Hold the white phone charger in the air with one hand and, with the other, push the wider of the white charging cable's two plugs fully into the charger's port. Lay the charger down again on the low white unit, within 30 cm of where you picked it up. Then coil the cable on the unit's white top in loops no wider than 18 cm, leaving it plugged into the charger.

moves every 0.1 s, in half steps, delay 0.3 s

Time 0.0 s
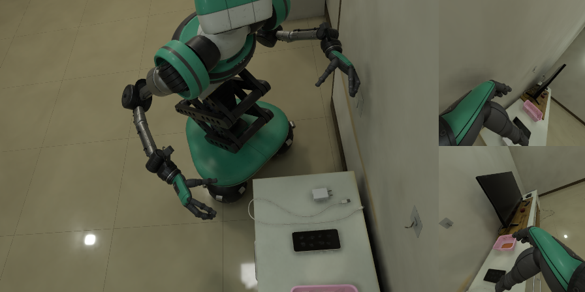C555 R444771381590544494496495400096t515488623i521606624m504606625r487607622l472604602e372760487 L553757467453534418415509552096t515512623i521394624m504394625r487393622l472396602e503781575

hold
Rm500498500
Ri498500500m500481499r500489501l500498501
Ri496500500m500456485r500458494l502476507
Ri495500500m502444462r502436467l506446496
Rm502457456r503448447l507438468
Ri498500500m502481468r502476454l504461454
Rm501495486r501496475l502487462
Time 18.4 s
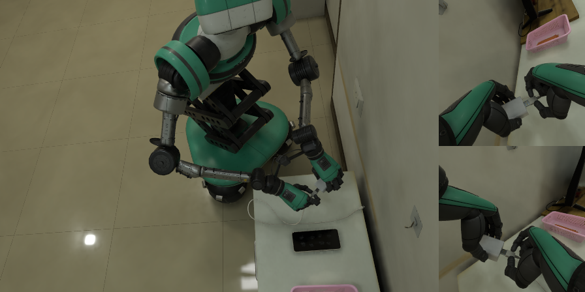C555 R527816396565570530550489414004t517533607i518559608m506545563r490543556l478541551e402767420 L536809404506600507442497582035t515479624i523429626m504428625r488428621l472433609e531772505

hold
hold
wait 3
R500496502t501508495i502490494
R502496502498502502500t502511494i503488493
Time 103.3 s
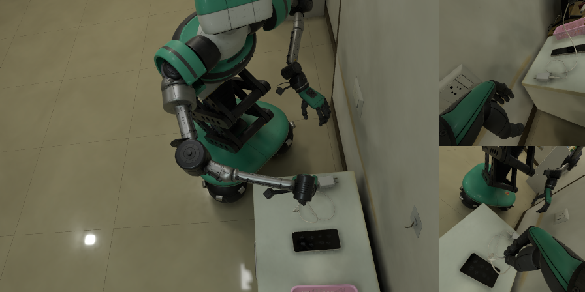C555 R516791381510597479501521598000t515538625i524548625m507550627r490543556l478542551e438732396 L538819481502597476426518565057t515490624i521417626m504417625r488416622l473415609e537760591

hold
hold
hold
R519520504496500496500
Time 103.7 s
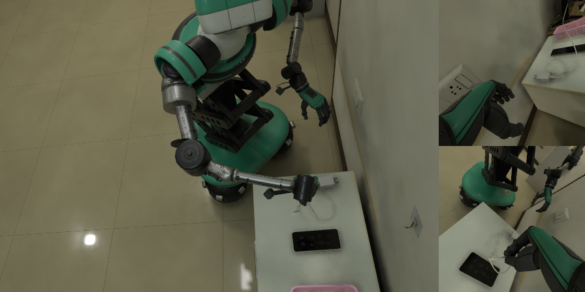C555 R516791381511597479501521598000t515538625i524548625m507550627r490543556l478542551e438732396 L538819481502597476426518565057t515490624i521417626m504417625r488416622l473415609e537760591

R539544508493502491500
R554564512491502489500
R558570514487502487500
R556576518481502488500
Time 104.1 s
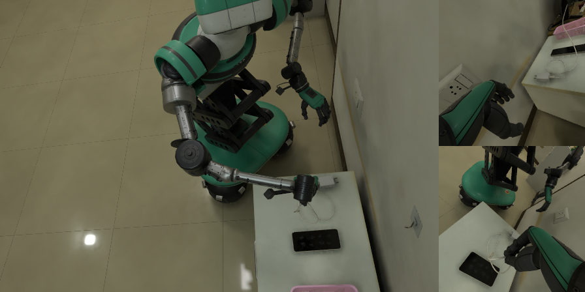C555 R517793381512597478501522598000t515538625i524548625m507550627r490543556l478542551e438733396 L538819481502597476426518565057t515490624i521417626m504417625r488416622l473415609e537760591

R551580523477502488500e526526515
R543582530475500491500
R538584534473498491500
R531584543473494491500
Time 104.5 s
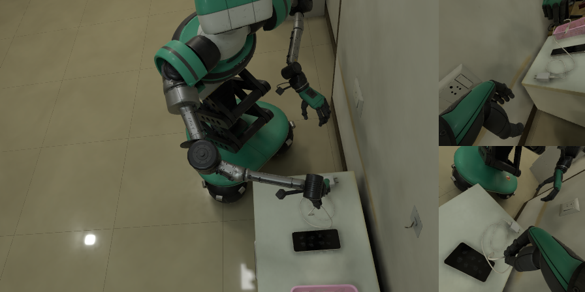C555 R529807383519593469505531595000t515538625i524548625m507550627r490543556l478542551e445739400 L538819481502597476426518565057t515490624i521417626m504417625r488416622l473415609e537760591

R524580552475488489500
R518564556484480486500
R510548555494474485500
R503530550504470485500
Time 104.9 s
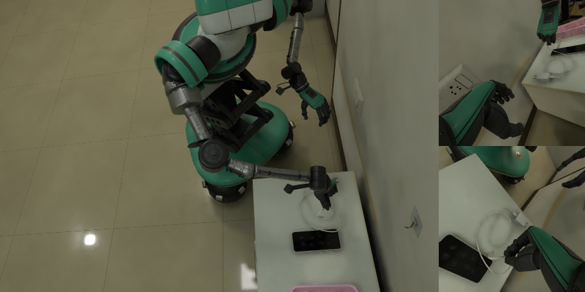C555 R537824389524585453506548588000t515538626i524548625m507550627r490543556l478542551e450745404 L538819481502597476426518565057t515490624i521417626m504417625r488416622l473415609e537760591

R499518544511468487500e482512500
R496510539513470489500e484508500
R492508535515470490500e484510502
R485508534515468492500e484512504
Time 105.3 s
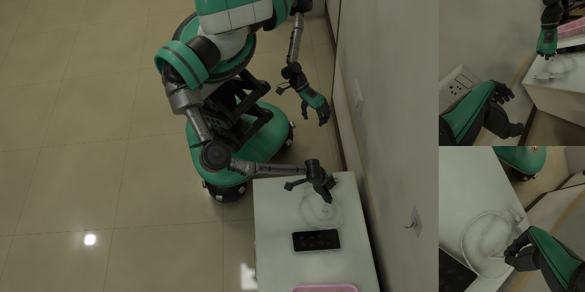C555 R541835400540579453496553585000t515538625i524548625m507550627r490543556l478542551e449751407 L538819481502597476426518565057t515490624i521417626m504417625r488416622l473415609e537760591

R477512533516468496500e486512503
R467516528510468503500
R454522525507468507500
R440526522501468510500
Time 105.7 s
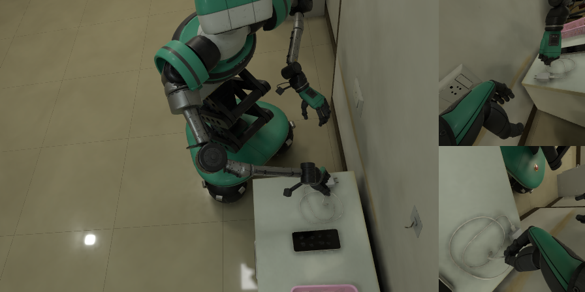C555 R540837408553579469483546587000t515538625i524548625m507550627r490543556l478542551e446753407 L538819481502597476426518565057t515490624i521417626m504417625r488416622l473415609e537760591

R433528517495470513500
R441526510493476513500
R454522507493484511500
R476512505495492507500
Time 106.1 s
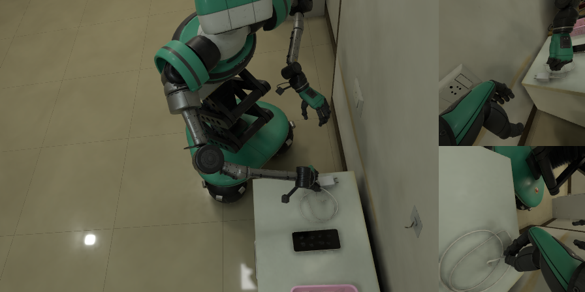C555 R531842415556582489459539582000t515538625i524548625m507550627r490543556l478542551e442755407 L538819481502597476426518565057t515490624i521417626m504417625r488416622l473415609e537760591

R490504501
hold
hold
hold
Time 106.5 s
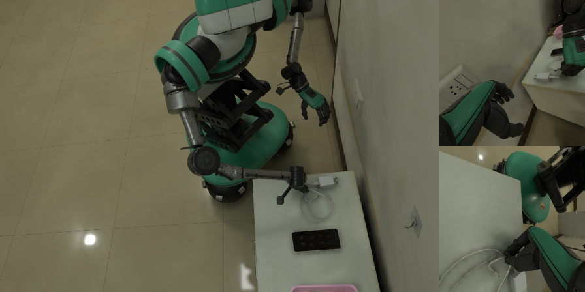C555 R521846417551585492446540574000t515538625i524548625m507550627r490543556l478542551e439755406 L538819481502597476426518565057t515490624i521417626m504417625r488416622l473415609e537760591

Rm499492495
Rt501510496i499499499m499497497r500499502l500499501
Rt501500498i501511502m500507498r500499504l501499503
Rt500492499i501514501m499513499r500498508l501498507
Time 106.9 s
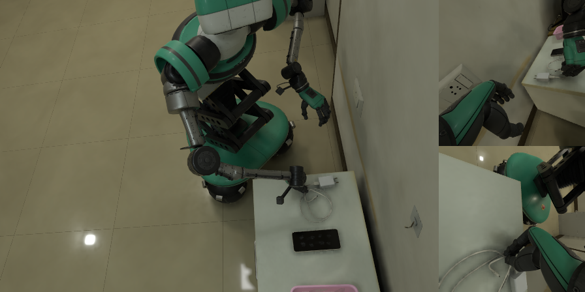C555 R521846417551586492446540574000t515538625i524548625m507550627r490543556l478542551e439755406 L538819481502597476426518565057t515490624i521417626m504417625r488416622l473415609e537760591

Rt500491499i501517500m500514499r500499505l501498506
Rt500491500i499513498m500510500
Rt500496500i499506499m500503500r500500502l500499502
Rt500499500l500500502
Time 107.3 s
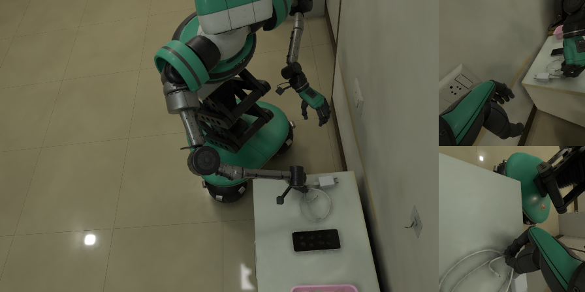C555 R521846417551586492446540574003t515537624i524554627m506556625r490541560l479541554e439755406 L538819481502597476426518565057t515490624i521417626m504417625r488416622l473415609e537760591

Rr500500502
Ri500499500r500500502
hold
hold
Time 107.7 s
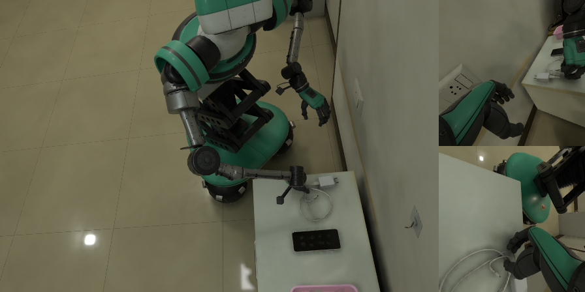C555 R521846417551586492446540574021t515529624i523565625m506565625r490540563l479539558e439755406 L538819481502597476426518565057t515490624i521417626m504417625r488416622l473415609e537760591

R500472500t500499500i500502500m500501500
R498444500t500497500i500504500m500504500
R490424501502508504500t500496500e475464472 L500498500
R478422504505518508500e469462473
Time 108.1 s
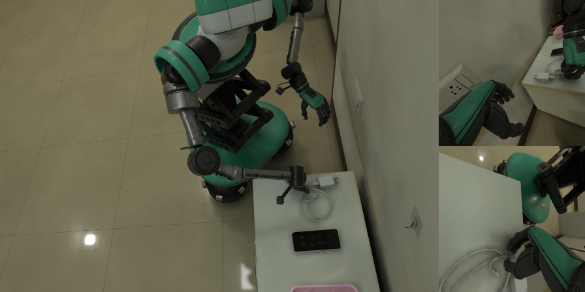C555 R521846417551586492446540574021t515529624i523564625m506565625r490540566l479539560e439755406 L538819481502597476426518565057t515490624i521417626m504417625r488416622l473415609e537760591

R472426505507526509500t500496500i500503500m500503500e463466478
R470430505507530511500i500503500m500503500e462470482
R468434505507532513500t500496500i500504500m500504500
R469434507507532513500
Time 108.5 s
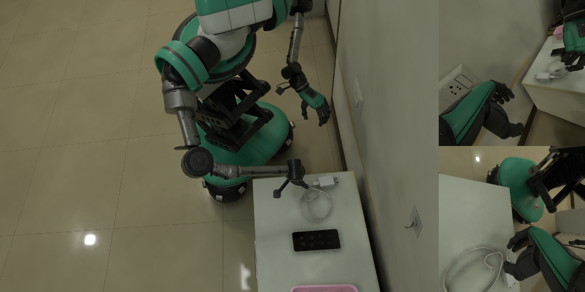C555 R519835417549586490448538577027t515526624i523568625m506568625r490540566l479539560e434749401 L538819481502597476426518565057t515490624i521417626m504417625r488416622l473415609e537760591

R470432505507532511500t501496500i500504500m500504500
R468434505507530511500
R468434505507530511500t500496500i500504500m500504500
R470438505505530512500
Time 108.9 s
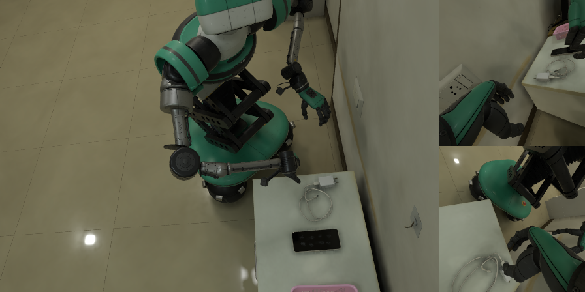C555 R512819418538591484466530589035t514522624i523572625m506572625r490540566l479539560e426743398 L538819481502597476426518565057t515490624i521417626m504417625r488416622l473415609e537760591

R476448505505526510500t500497500i500503500m500503500
R482460502505518508500e481478496
R490478501502510504500m500501500
R496492500
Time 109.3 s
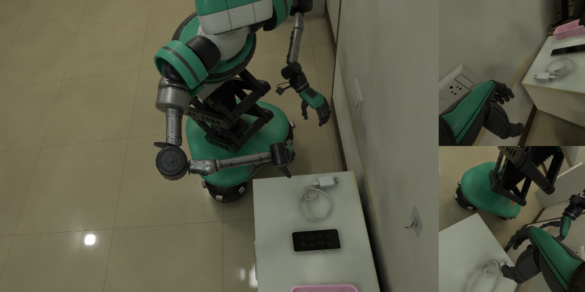C555 R505805419527594482484523596043t515518624i524576625m506576625r490540566l479539560e418738397 L538819481502597476426518565057t515490624i521417626m504417625r488416622l473415609e537760591

hold
hold
hold
hold
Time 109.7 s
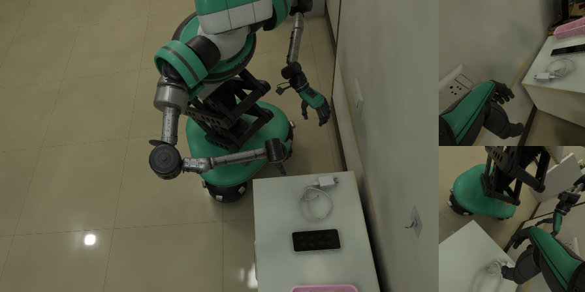C555 R502800420523596481493521597047t515516624i524578625m506578625r490540566l479539560e416735396 L538819481502597476426518565057t515490624i521417626m504417625r488416622l473415609e537760591

hold
hold
hold
hold
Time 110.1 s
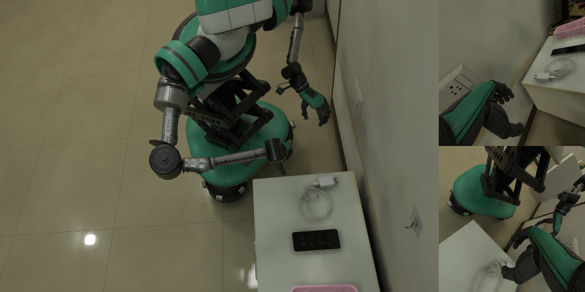C555 R502800420523596481492521597047t515516624i524578625m506578625r490540566l479539560e416735396 L538819481502597476426518565057t515490624i521417626m504417625r488416622l473415609e537760591

hold
hold
hold
hold
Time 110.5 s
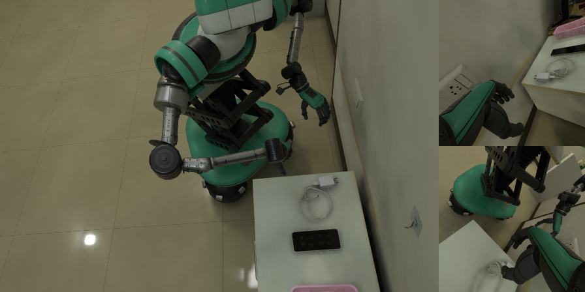C555 R502800420523596481492521597047t515516624i524578625m506578625r490540566l479539560e416735396 L538819481502597476426518565057t515490624i521417626m504417625r488416622l473415609e537760591

hold
hold
hold
hold
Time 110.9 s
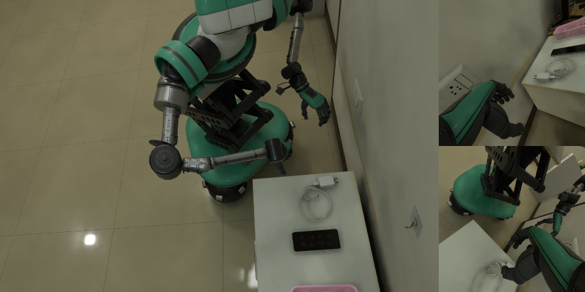C555 R502800420523596481492521597047t515516624i524578625m506578625r490540566l479539560e416735396 L538819481502597476426518565057t515490624i521417626m504417625r488416622l473415609e537760591

hold
hold
hold
hold
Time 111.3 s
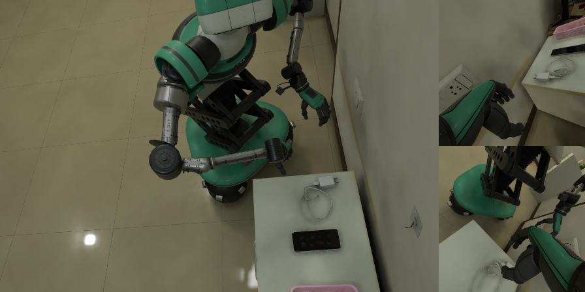C555 R502800420523596481492521597047t515516624i524578625m506578625r490540566l479539560e416735396 L538819481502597476426518565057t515490624i521417626m504417625r488416622l473415609e537760591

done
